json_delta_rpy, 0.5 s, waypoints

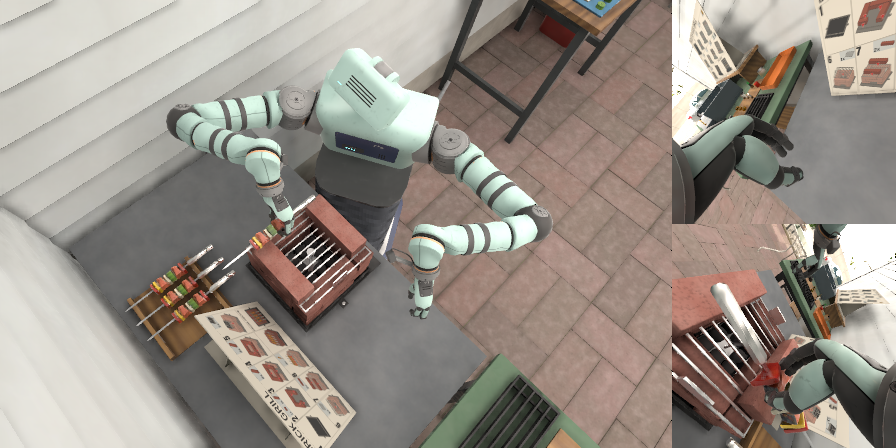R 477 -152 263, 18 -22 -96, 54 84 -9, 24, tips 13 21 104, 20 57 105, 6 58 105. L 560 235 219, -2 -6 -100, -88 -48 5, 24, tips 12 -21 105, 20 -57 105, 5 -58 105. Base. Camera 905 70 1295, -42 -7 -91, -28 96 6

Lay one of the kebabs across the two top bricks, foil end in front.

{"right": {"position": {"x": -58.6, "y": 42.8, "z": -5.4}, "rotation": {"roll": 0.4, "pitch": 0.5, "yaw": 0.5}, "grip": 0.11, "thumb": {"thumb_x": 0.6, "thumb_y": 7.5, "thumb_z": -1.4}, "index": {"index_x": 0.1, "index_y": -4.0, "index_z": -0.4}, "middle": {"middle_x": -0.2, "middle_y": -2.9, "middle_z": -0.9}}, "left": {"position": {"x": -0.1, "y": 0.0, "z": 0.1}, "thumb": {"thumb_x": 0.1, "thumb_y": -0.3, "thumb_z": -0.6}, "index": {"index_x": -0.8, "index_y": 0.2, "index_z": 0.3}, "middle": {"middle_x": 0.0, "middle_y": 0.4, "middle_z": 0.0}}, "base": {"forward": -0.1, "left": 0.0, "turn_left": 0.0}}
